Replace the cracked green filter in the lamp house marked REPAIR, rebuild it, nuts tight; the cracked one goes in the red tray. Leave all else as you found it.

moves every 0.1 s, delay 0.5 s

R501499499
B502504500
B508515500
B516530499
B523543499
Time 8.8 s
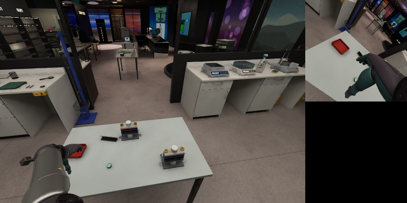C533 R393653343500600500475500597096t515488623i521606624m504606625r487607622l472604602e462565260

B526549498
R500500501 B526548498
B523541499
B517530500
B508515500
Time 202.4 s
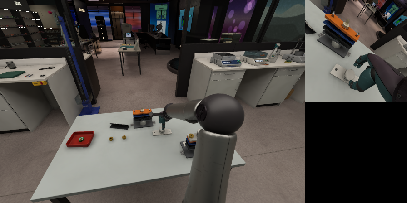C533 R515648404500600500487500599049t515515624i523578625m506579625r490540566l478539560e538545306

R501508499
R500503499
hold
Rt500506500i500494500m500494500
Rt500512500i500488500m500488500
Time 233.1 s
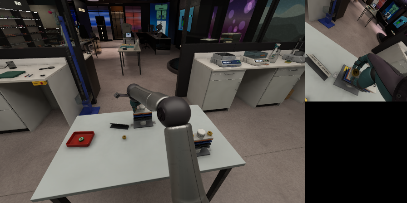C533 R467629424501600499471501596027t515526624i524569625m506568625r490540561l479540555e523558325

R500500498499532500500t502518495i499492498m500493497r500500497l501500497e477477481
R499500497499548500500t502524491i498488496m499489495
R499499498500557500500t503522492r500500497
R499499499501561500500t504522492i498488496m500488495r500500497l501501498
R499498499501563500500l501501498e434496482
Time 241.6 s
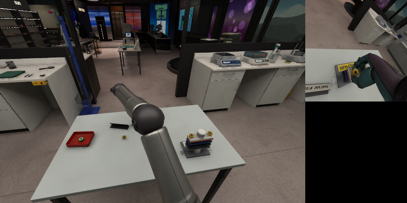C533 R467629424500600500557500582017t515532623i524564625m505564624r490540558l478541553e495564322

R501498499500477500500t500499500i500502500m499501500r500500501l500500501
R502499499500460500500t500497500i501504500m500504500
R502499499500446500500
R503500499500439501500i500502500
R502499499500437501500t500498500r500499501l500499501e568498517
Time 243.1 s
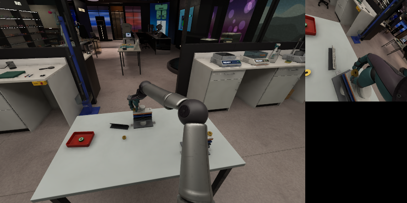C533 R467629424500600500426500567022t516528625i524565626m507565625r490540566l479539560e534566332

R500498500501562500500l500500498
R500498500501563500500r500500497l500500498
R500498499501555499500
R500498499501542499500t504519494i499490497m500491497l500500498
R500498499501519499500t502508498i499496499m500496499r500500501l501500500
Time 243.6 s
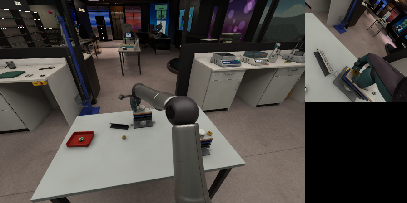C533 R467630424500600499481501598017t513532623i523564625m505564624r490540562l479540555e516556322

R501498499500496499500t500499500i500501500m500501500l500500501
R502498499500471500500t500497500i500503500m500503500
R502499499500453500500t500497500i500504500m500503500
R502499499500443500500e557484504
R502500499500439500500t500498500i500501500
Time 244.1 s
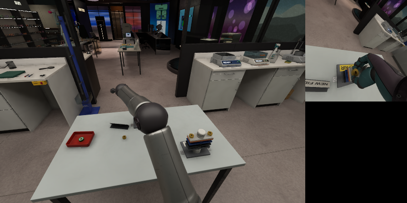C533 R467629424500600500550500587018t513531623i524564625m506564625r490540559l479540553e497562321

R502500499500438500500t501497500m500501500r500500502l500500502
R502499500500439501500t502499501m501499500r500500504l500499504
R503497500501446501500t502503501i500496500m501496500r500500505l500499505
R503497501501457502500
R503498500500477502500t500505500m500495500
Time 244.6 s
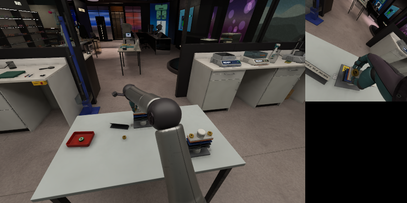C533 R467630424501600499490501599025t513528624i524568625m506568625r491540561l479540554e513556321

R502499499500499501500t500502499i500501500m500499499
R500500498499523500500t501511497i499496499m499496498r499500499l500501499
R499500498500542500500t502520493i498491497m499491496r500500497l501500497
R499500498500555500500t503524491i498487496m499488495l501501497
R499499499501560500500r500500497e437481472
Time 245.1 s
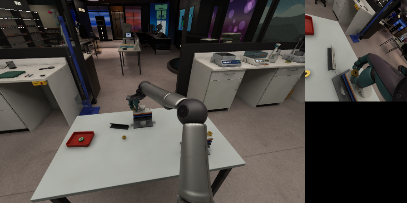C533 R467629424501600501428500570022t515528625i524565625m507565625r491540566l478539559e532564330

R500498499501562500500t504522492r500500497l501501498
R500498500501563500500m500488496l500500498
R500498500501559500500r500500497l500500498
R500497500501548499500r500500497l500500498
R500498499501529499500t502513496i499494498m500494497r500500499l500500499
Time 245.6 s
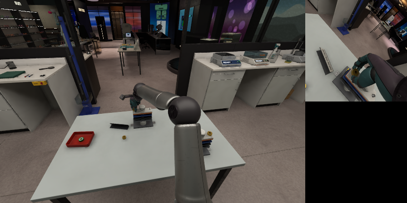C533 R467630424500600499474501597017t514532623i524564625m506564625r490540563l479540557e518557323

R500498499501505499500t500501500i500499500m500500499r500500501l500500501
R501498499501482500500t500498500i500502500m500502500
R502498499500460500500t501496500i500504500m500504500
R502499499500446500500m500503500r500500501
R502500499500440500500
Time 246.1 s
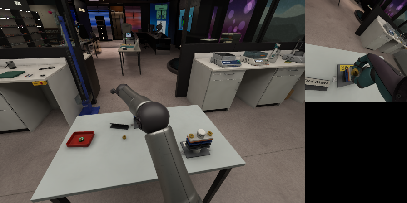C533 R467630424500600500548500588018t514531624i524564625m506564625r490540559l479540554e497562321

R502500499500439500500t500498500r500500502l500500502e568503520
R502499500500439501500t500498500l501499502
R503498500500442501500t501503501i500497501m500496501r499500505l500499504
R503497501501452502500
R503497500501467502500i500496500m500496500
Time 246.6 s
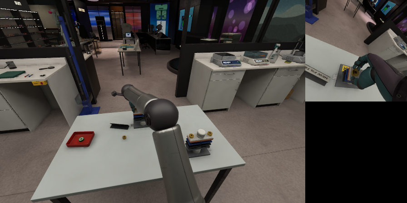C533 R467630424501600499497501600026t514527624i524568625m506568625r491540561l479540555e510556320

R502498499500491502500i500499499m500499499
R501499499499514501500t501511496i499495498m500495497r500501498l501500499
R499500498499536500500t502520493i498490497m500491496r500500497l501500497
R499500498500550500500t502524491i498488497m500488496
R499499498500558500500t503520493i498489497m500490496r500500497
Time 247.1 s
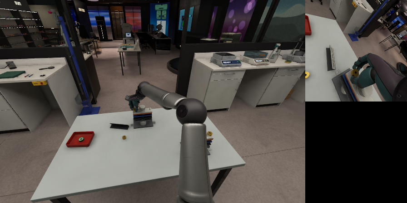C533 R467629424501600501428500569022t515528625i524566626m506565626r490540566l478539559e533565331

R499498499501561500500t504521492i498488496m500489496r500500497l501501497
R499498499501563500500t505521492
R499498500501562499500m500490496r500500497e439517495
R499498499501552499500r500501497l500500498
R499498499501539499500
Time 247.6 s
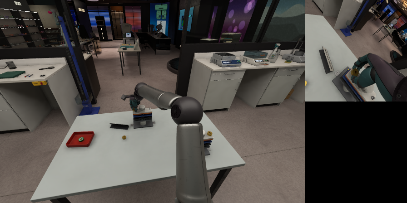C533 R467630424500600499467501595018t513532623i524565625m506564625r490540563l479539557e520557323

R499498499501523500500r500501497l500500498
hold
hold
R500498499500501500500t506522492r500501499l500501499
hold
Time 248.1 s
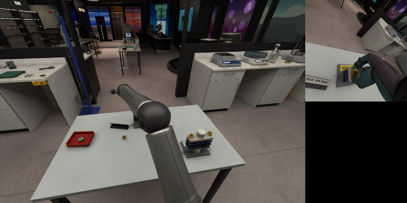C533 R467630424500600500546500589018t513531623i523564625m506563625r490540559l479540553e497561320

R500498499500499500500t505517494i499492497m500493497
R500498500500491500500t501506498i500497499m500497499
R500498500500481500500t499499500i500501500m500501500r500499500l500499501
R500498500500464500500t499497500i500503500m500503500
R501499499500450500500t499497500i500504500m500503500
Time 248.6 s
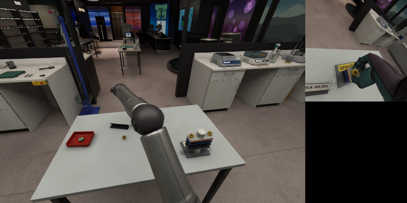C533 R467630424500600500555500584018t514531623i524564625m506564625r490542557l478541551e495563321

R503499498500442500500i500502500m500502500
R503500499500440500500
R502499499500440501500i500499500e569510525
R502499500500440501500t502502501i500499501m500497501r500499508l501499506
R503498500501448502500t502503501i500497501m500496501r500500509l501499508
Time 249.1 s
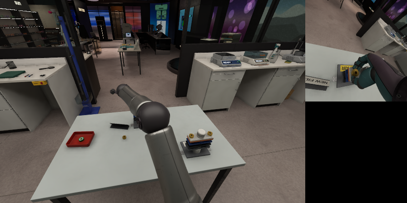C533 R467629424500600500530500595023t513529624i524566625m506567625r490541557l478540552e499560320

R503498501501460502500m500495500r500500508
R502498500500482502500i500499500m500498499
R501499499500504501500t501511496i499496498m500495497r500500499l500501499
R500500498499528500500t502521493i499491497m500491496r500500497l501500497
R499500497499546500500t502523492i498490497m500490496
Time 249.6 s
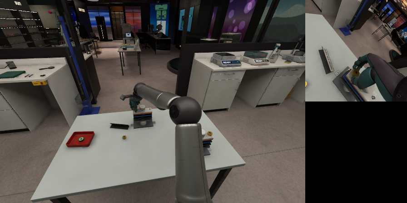C533 R467630424501600499446501584024t514528624i524568625m506566625r490540561l478539555e524559326

R499499498500557500500i499490497r500500497l501500497
R499498499501562500500t503522492i498490497m499489496r500500497
R499498499501563500500l500500498
R499498499501562500500r500500497l500500498e438513493
R499498500501554499500
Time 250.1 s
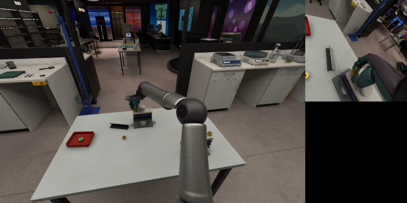C533 R467630424500600499447501585018t514531624i524564625m506564625r490540563l479539557e527560327

R500498500501541499500t503519493i499491497m500491496l500500498
R500498499501519499500t501508498i500496499m500496499r499500500l501500500
R501498499500496500500t500499500i500501500m500501500r500500501l500500501
R502498499500472500500t501497500i500503500m500503500
R502499499500454500500t501496500i500505500m500504500
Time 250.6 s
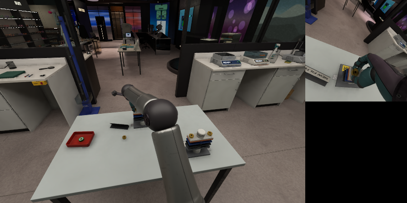C533 R467630424499600499525501597017t514532624i523564625m505564625r491540560l479539554e505557319

R502499499500443500500
R502500499500439500500i500501500
R502499500500438500500t500498500r500500502l500500502
R502499500501438501500t501503500m501497500r499500506l500500505e569523533
R503498501501447501500i500497500m501496500
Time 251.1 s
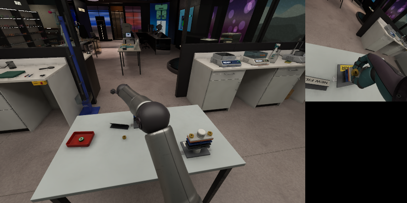C533 R467629424500600499524501597023t514529624i524567625m505567625r491540560l479539555e503558319

R504498501501460502500m501496500
R503498500500482502500t501498500m500496500
R501499499500504501500i500497500m500501500
R500500498499528500500i500497501
R499500497499546500500i500502501m500499500
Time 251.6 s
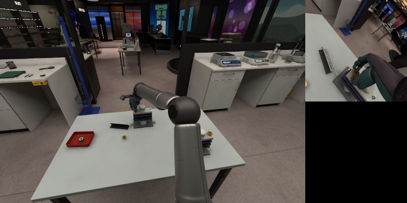C533 R467630424501600500440501580023t514528624i524568625m506566625r490540565l478539559e529562328

R499499498500557500500t500508498i499498499m500495498r500500499l501500499
R500499499501561500500t501518496i499494498m500490497r500500497l501500497
R501499499501563500500t502525492i498489496m499486494e434500482
R501498499501562499500t502521493r500500497
R501498500501554499500t502521493i498490497m499484494r500500497l501500498
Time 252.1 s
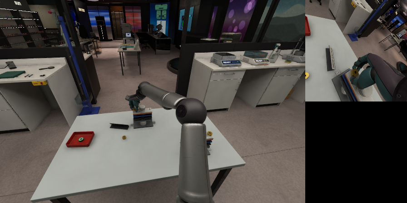C533 R467630424500600499447501585024t515527624i524565626m506566625r490540566l478539560e526560327

R502498499501541499500t501517494i499491497m500487495
R502498499501518499500t500508498i500497499m500495498r500501500
R502498498500496500500t499500500i500501500m500501500r500500502l500500501
R503498499500472500500t499498500i500503500m500504500
R503499499500454500500t499497500i500503500
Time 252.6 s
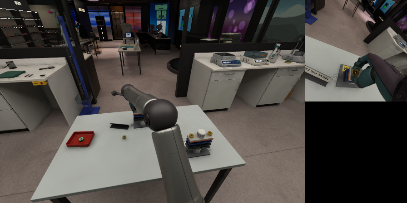C533 R467630424499600499526501597017t516532623i523563625m505565625r490540563l479539557e505557319

R503499499500442500500
R502500499500437500500
R501499499500436501500
R500499500501437501500t499502500i500502500m501497500r500500503l500500503e569523533
R501498500501446502500t499503501i500502501m501496501
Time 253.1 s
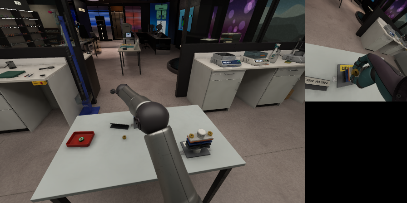C533 R467629424500600500533500595022t517529624i524566625m505567625r490540563l479539557e499560320

R502498500501459502500
R502498500501481502500t500505499i500498500m500499499r500501500
R500499499501503501500t501514495i499492498m500495497r500500498l501500498
R499499498500527501500t502520492i499490497m499492495r500500497
R498499498500545500500t501516494i499493498m500493497r500500497l501500497
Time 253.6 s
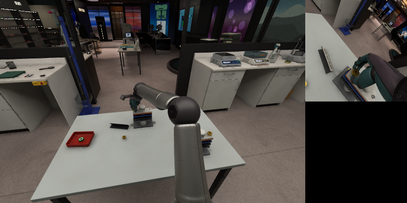C533 R467630424501600499440501580023t516529624i524568625m506566625r490540565l479539559e528561328

R498499498500556500500t502517494i499493498m500492497r500500497l501500497
R498498499501561500500t503519493i499492498m500491497r500500497
R499498500501563500500t505520492m499490496r500500497l500500498
R499498500502562500500t505522492i498490498m499488496r500500497l500500498e438513492
R499497500502553499500l500500498
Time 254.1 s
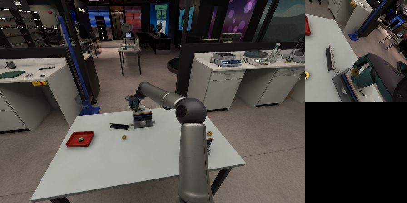C533 R467630424500600499441501581018t515532623i524566625m506565624r490540564l479539558e530562329

R499497500501541499500m500489496r500501497l500501498
R499497500501525499500
R500498500500513500500
Rt505523491m500490496r500501499l500501499
R500498500500501500500
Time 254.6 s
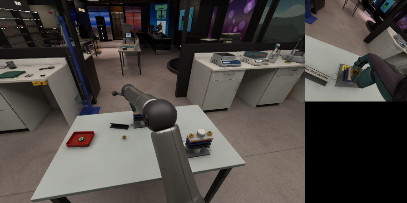C533 R467630424499600499526501597017t514532623i524565625m505564624r490540560l479539554e504557319

hold
Rt504520493i499492497m500491496r499501499l500501499
R500498500500492500500t501508498i500497499m500496499r500501500l500500499
R500498500500483500500t500499500i500501500m500501500r500499500l500499500
R501498500500467500500t500497500i500503500m500503500r500499501l500499501
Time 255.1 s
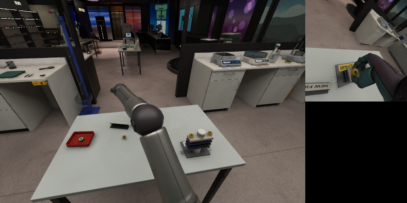C533 R467630424500600500554500584017t515532624i523565625m506564625r490541557l478541552e495563321

R501498500500452500500t500496500i500504500m500504500
R502499499500442500500
R503499499500438501500i500501500
R502500499500438501500t500498500r500500502l501500502
R502499500500438501500t500502500i500498500m501497500r500499509l501498508e570523533
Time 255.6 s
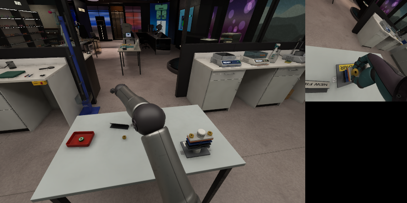C533 R467629424500600500544500590020t515530624i524566625m506565625r490541557l478541551e496562320

R502498500501447501500t500503501i500497501m501496501
R503498500501459502500i500497501r500500506
R502498499500482502500t500503500i500496500m500501500
R501499499500504501500i500499499m500498499
R499500498499528500500t501512496i499494498m500493497r500500498l500501498
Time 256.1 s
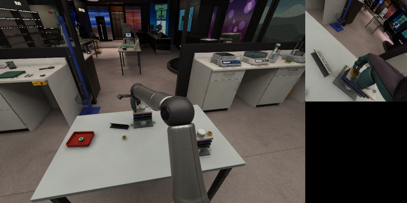C533 R467630424501600499462501592027t515527624i524569625m506568625r490541558l478541553e517557323

R499500498500546500500t502521493i499490497m499488496r500500497l501500497
R499500498500557500500t503525491i498488497m499488495
R499499499501561500500t505524491m499488495r500500497l501501497
R500498499501563500500m500488495r500500497l501500497
R500498500501562500500e438514492
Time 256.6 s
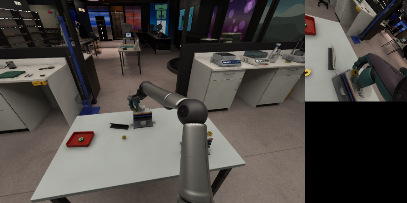C533 R467630424500600500436500577020t514530624i524565625m506565625r490540566l479539560e530562329

R500498500501554499500i498489496r500500497l500500498
R500498500501541499500t504520493i499490497m500489496l500500498
R500498499501519499500t502509498i500496499m500496499r500500499l500500499
R500498499501497500500t500499500i500501500m500501500r500500502l500500501
R501498499500472500500t500497500i499503500m500503500r500500502
